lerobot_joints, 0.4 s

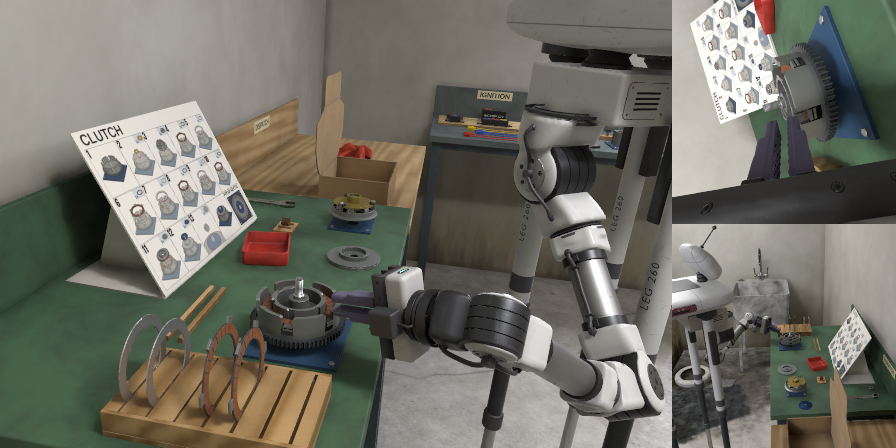R joints -94 39 67 116 71 79 140, 666 95 55, 45 -86 -25, -12 22 -97, 9. Torso joints 601. Base. Camera 954 712 424, -38 -86 -35, -92 38 6
{"j1.pos": -93.9, "j2.pos": 39.3, "j3.pos": 66.6, "j4.pos": 116.1, "j5.pos": 71.2, "j6.pos": 79.2, "j7.pos": 139.9, "grip.pos": 8, "t1.pos": 600.9, "forward.pos": 0.0, "left.pos": 0.0, "turn_left.pos": 0.0}

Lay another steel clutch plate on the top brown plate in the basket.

{"j1.pos": -92.8, "j2.pos": 41.9, "j3.pos": 66.2, "j4.pos": 117.0, "j5.pos": 72.7, "j6.pos": 78.3, "j7.pos": 136.7, "grip.pos": 9, "t1.pos": 601.0, "forward.pos": 0.1, "left.pos": 0.0, "turn_left.pos": 0.0}
